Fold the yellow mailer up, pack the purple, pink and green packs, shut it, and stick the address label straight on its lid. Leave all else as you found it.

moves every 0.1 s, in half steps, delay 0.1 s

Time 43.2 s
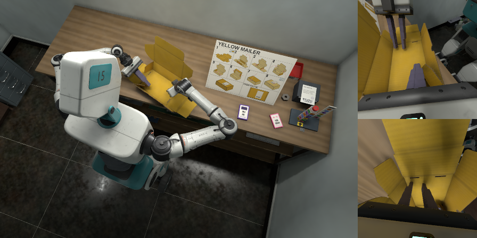C571 R476805405470586540420500439030e544743320 L444801410551576461440500420000e337746417

R555470454515490514500 L555512515525500531500
R570478446518488518500 L553518519523498530500
R575484451519488519500 L547526522521498529500
R578492462520488517500 L526534516513500518500
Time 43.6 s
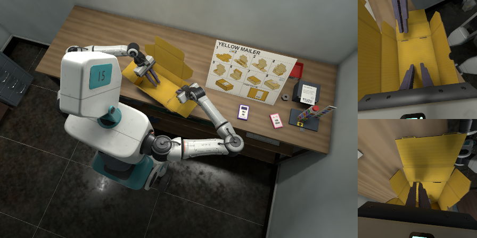C571 R490800395456576548425499433000e549741294 L455804413532591475440499420036e359739422

R585498474519488516500 L509538505506500505500
R584504503513492509500 L500528500
R577512533
R562518559 L498524499
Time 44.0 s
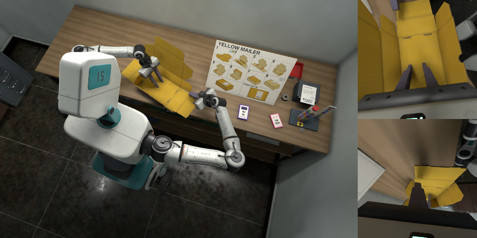C571 R508800395448568553429501429000e548741286 L457807414530593478440500420035e362739422

R537516573499500502500
R479512570511500510500e498524555
R430504554519500519500
R428488499513500514500
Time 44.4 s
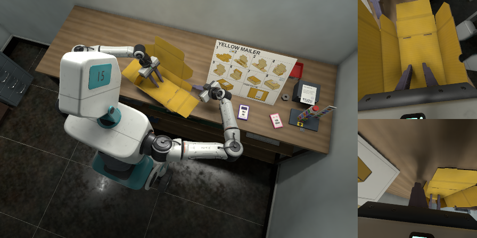C571 R505802409443560557430500429000e548747297 L457807414530593478440500420035e362739422

R447474450504496505500
R455472448502494501500
R453480469500494500500
R448484491500492500500
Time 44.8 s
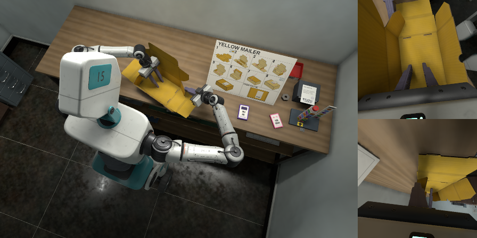C571 R494797400440557556432501427000e548744290 L457807414530593478440500420035e362739422

R447490502
R448500514499502502500
R451512522499512502500
R457520532499516502500
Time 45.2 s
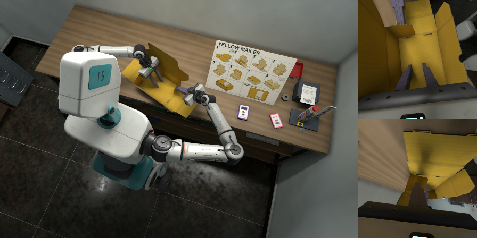C571 R483797402442557557430501428000e548744294 L457807414530593478440500420035e362739422

R465524538500518500500
R477524544500518500500
R489520548499516502500e496508543
R497514532499510502500e496504529
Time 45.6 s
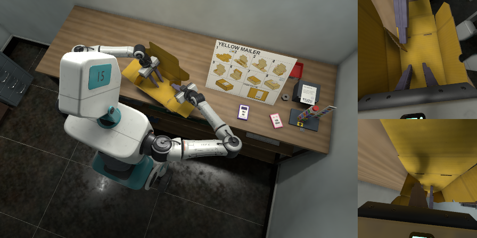C571 R477801411449557564422500438000e547747303 L457807414530593478440500420035e362739422

R499504506e500498504
R493492465499498497500e505490473
R487484428497492496500e507480447
R496486412494486495500
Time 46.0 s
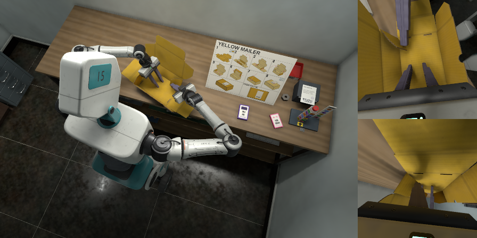C571 R475799404449558563422501437000e548744299 L457807414530593478440500420035e362739422

R511490409492482494500
R528496411490478493500
R541500416490476493500
R543502416492478494500
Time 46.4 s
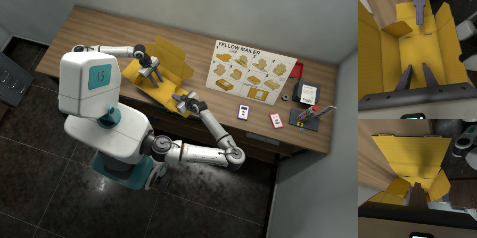C571 R481798385444565552432501426000e548738283 L457807414530593478440500420035e362739422

R537506415494480495500
R515510413495486497500
R490514414
R465518419
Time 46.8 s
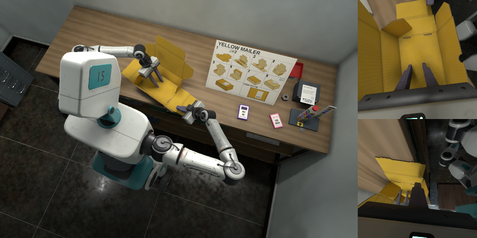C571 R484800366442568545440500420000e543733267 L457807414530593478440500420035e362739422

R447516437501500503500
R433510495510500512500
R435502552516500522500
R483490572510498516500
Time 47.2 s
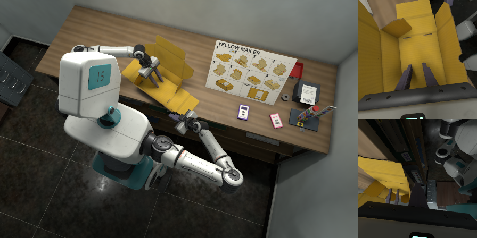C571 R471802363436560549439501420000e544734267 L457807414530593478440500420035e362739422

R533478567504500506500
R539474560
R520480557
R500486556500500500500
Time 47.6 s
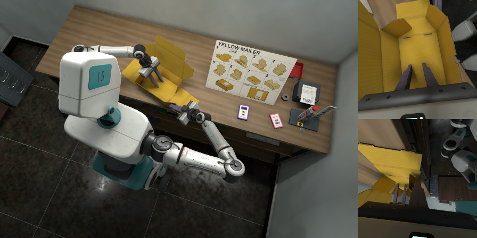C571 R476797376435557549440500420000e546737276 L457807414530593478440500420035e362739422

R488490554e511510557
R474502550
R468512544
R460520534
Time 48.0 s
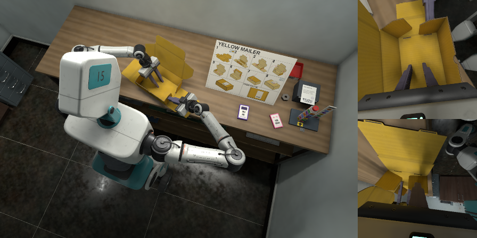C571 R471797386434557549440500420000e548740288 L457807414530593478440500420035e362739422

R458524525
R452524511
R453520500
R472512497
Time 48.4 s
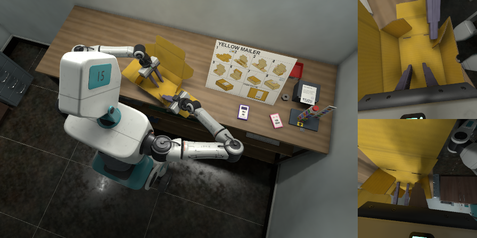C571 R461801389435557550440501420000e548743297 L457807414530593478440500420035e362739422

R491506500
hold
hold
R502502501
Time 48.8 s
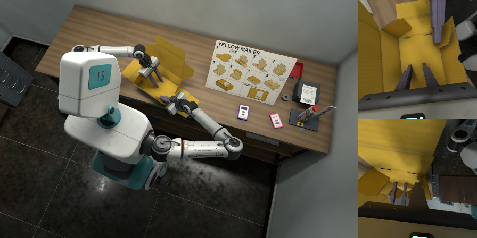C571 R459802389435557550440501420000e548744298 L457807414530593478440500420035e362739422

hold
R510494507500494496500 L495502502501500503540
R525480517501480485500 L488464505504498506540
R534464522502472479500 L483426507505498507540
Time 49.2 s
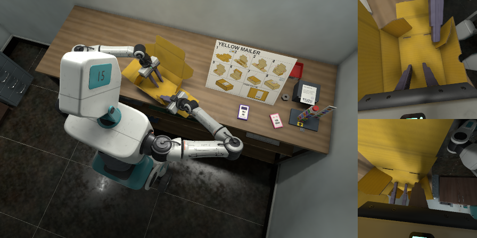C571 R462800391435560546445504417000e548743300 L456804415528594479440499420036e362737422

R535456520502468479500 L479406510507498508540
R535454516504468479500 L469414516507498508540
R535452511505470478500 L455426526506498510540
R533452506503470477500 L439448536504498509533
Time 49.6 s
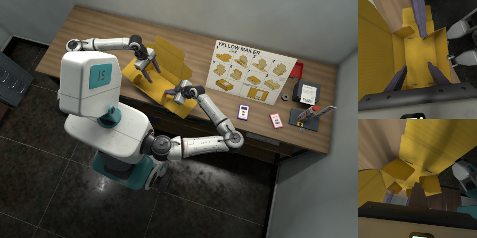C571 R470790394436570532467513406000e548738306 L449785418522596484442500419076e359726422

R533454501503470477500 L429474542504498509500e455476495
R535460493503468477500 L428504544506498510500
R542470484503468477500e499472515 L435530539506498510500
R548482477503470477500e499476506 L455542526505500507500
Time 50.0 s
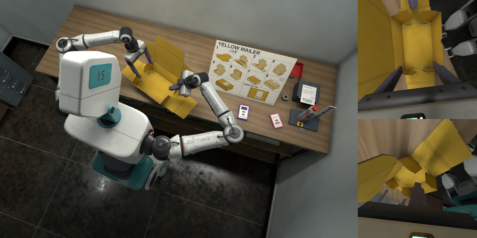C571 R478781392443580520493519402000e548732311 L434785427516598489443500418105e349724421

R549494471502470479500e500484500 L480538512503500504500
R549504467502470479500e500486496 L496524503502500501485
R549510467503470477500 L500514500
R546512467503470477500 L502514496499500502471
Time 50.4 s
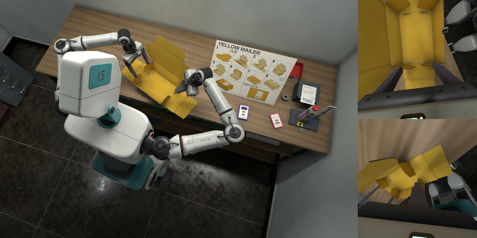C571 R488781385454588510519521404000e548729310 L431789429515598490443501418104e348725421

R546514467503470477500 L504516493
R546516467503468477500 L507518490
R547516466503468477500 L509514491
R546516467501470476500 L506514492
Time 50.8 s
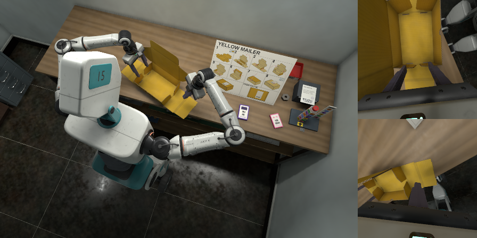C571 R498784378468595503544518412000e548729307 L432790428515598491443501418075e349726421

R545520469500470478500
R541528469502470479500
R538536470503470477500
R532542478503468477500
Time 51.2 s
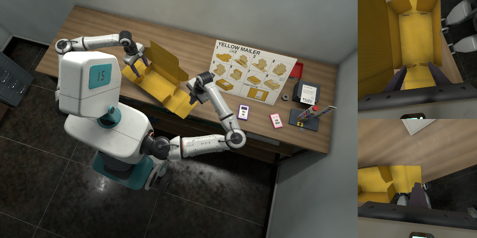C571 R507789371484599500565510425000e549729303 L433790428515598491443501418075e349726421

R523548485503468477500
R514554491503474481500
R505558496500482487500
R502546501499490493500e501508507
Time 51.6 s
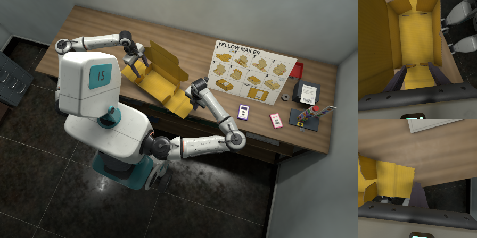C571 R511801369498600499580501439000e549732304 L433790428515598491443501418075e349726421

R499522502e500498504
R499504502501500498500
R499500502
hold
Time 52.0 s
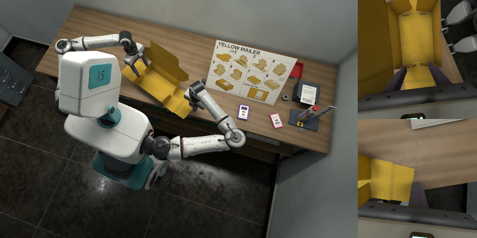C571 R511804369500600500581500441000e549732304 L433790427515598491443501418075e349726421

R495508497500504500500
R480524490502508501500
R479530489502508501500
R488522494
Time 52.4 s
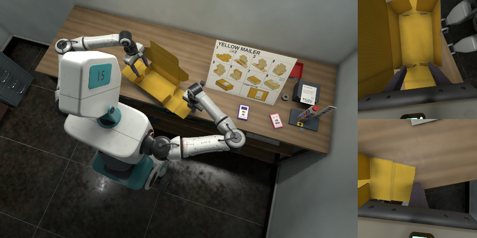C571 R508808367500600501578500437000e549733304 L433790427515598491443501418075e349726421

R494512504
R491504509
R490502511505500507500
R492498507515500519500
